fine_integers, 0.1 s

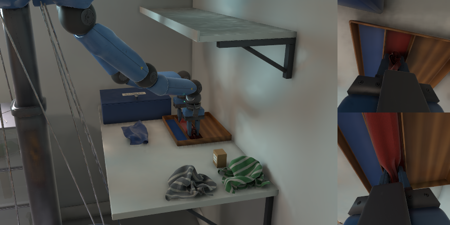R 580 65 29, 1 0 -100, 100 -8 1, 27. L 593 244 27, 0 0 -100, 100 -8 0, 27. Base. Camera 14 -1373 709, 28 89 -35, 95 -30 -1
57983,6463,2871,23036,21348,116,2701,59328,24384,2750,23058,21287,-16,2740,0,0,0

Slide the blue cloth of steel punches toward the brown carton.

57913,6445,4333,23044,21348,83,2701,59255,24365,4210,23055,21290,-13,2738,10,8,2
